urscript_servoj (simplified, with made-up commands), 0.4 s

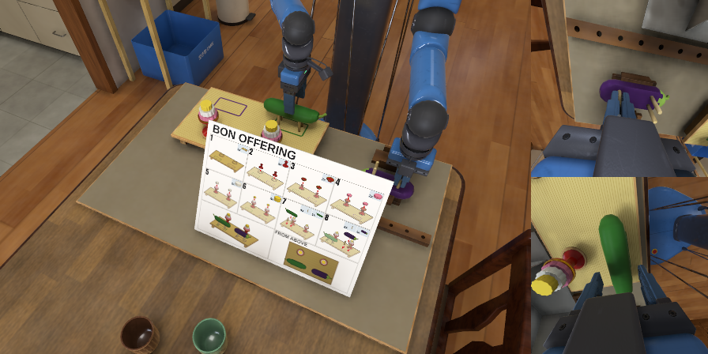R joints -32 -7 111 -1 -103 122, 344 -53 871, 1 0 -100, -100 0 -1, 64. L joints 10 5 88 -1 -96 -10, 450 285 820, -6 0 -100, 0 -100 0, 7. Torso joints 755. Base. Camera 1095 247 1595, -53 -29 -80, -44 90 -3
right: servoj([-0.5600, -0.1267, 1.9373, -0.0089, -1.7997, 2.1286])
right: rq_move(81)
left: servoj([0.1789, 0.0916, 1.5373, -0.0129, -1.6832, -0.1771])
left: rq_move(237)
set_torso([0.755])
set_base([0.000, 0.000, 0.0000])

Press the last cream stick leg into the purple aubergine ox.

right: servoj([-0.5601, -0.1275, 1.9398, -0.0089, -1.8010, 2.1287])
left: servoj([0.1824, 0.0933, 1.5368, -0.0071, -1.6937, -0.1804])
left: rq_move(202)
set_base([0.000, 0.000, 0.0001])
